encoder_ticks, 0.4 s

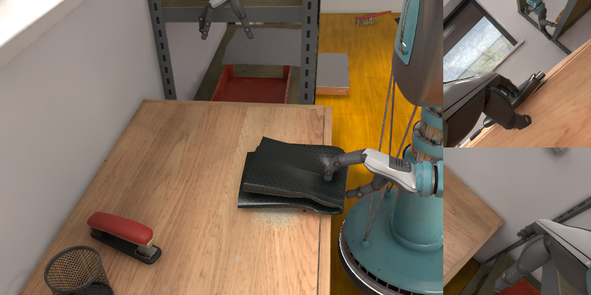R joints 87 5 -80 83 42 -88 75, 566 41 961, 0 0 -100, 100 0 0, 96, tips 15 -12 123, 21 106 124, 4 106 125. L joints 14 82 -97 112 -91 -86 151, 279 394 802, 74 -6 -66, -66 4 -75, 48, tips 15 -15 124, 21 -78 125, 4 -78 125. Torso joints 281. Camera 333 1090 1411, 20 -78 -60, -98 -20 -8
3040,2101,1140,2995,2523,1043,2899,96,15,-12,123,21,106,124,4,106,125,2202,2984,946,3317,1008,1071,3766,48,15,-15,124,21,-78,125,4,-78,125,281

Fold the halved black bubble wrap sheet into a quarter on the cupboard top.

3040,2100,1140,2995,2523,1043,2899,96,15,-12,123,21,106,124,4,106,125,2205,2995,949,3330,1011,1078,3763,36,15,-21,124,21,-71,125,4,-71,125,281
